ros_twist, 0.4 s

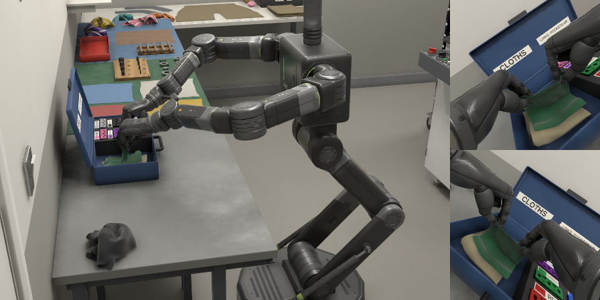R 642 -47 952, 36 25 -90, 88 24 41, 0, tips 14 39 125, 24 49 125, 4 49 126, -10 43 56, -22 42 51. L 657 48 956, 35 -25 -90, -88 25 -41, 0, tips 14 -39 124, 26 -48 125, 4 -49 126, -10 -43 56, -22 -42 51. Base. Camera 679 1872 1808, -17 -88 -44, -98 20 -1

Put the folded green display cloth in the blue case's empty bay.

right_twist: {linear: {x: 0.064, y: 0.000, z: -0.056}, angular: {x: 0.01, y: -0.12, z: 0.00}}
right_gripper: {position: 0.000}
right_thumb: {thumb_x: 0.000, thumb_y: 0.000, thumb_z: 0.000}
right_index: {index_x: 0.000, index_y: 0.000, index_z: 0.000}
right_middle: {middle_x: 0.000, middle_y: 0.000, middle_z: 0.000}
right_ring: {ring_x: 0.000, ring_y: 0.000, ring_z: 0.000}
right_little: {little_x: 0.000, little_y: 0.000, little_z: 0.000}
left_twist: {linear: {x: 0.065, y: 0.000, z: -0.063}, angular: {x: -0.01, y: -0.11, z: 0.00}}
left_gripper: {position: 0.000}
left_thumb: {thumb_x: 0.000, thumb_y: 0.000, thumb_z: 0.000}
left_index: {index_x: 0.000, index_y: 0.000, index_z: 0.000}
left_middle: {middle_x: 0.000, middle_y: 0.000, middle_z: 0.000}
left_ring: {ring_x: 0.000, ring_y: 0.000, ring_z: 0.000}
left_little: {little_x: 0.000, little_y: 0.000, little_z: 0.000}
cmd_vel: {linear: {x: 0.000, y: 0.000}, angular: {z: 0.000}}
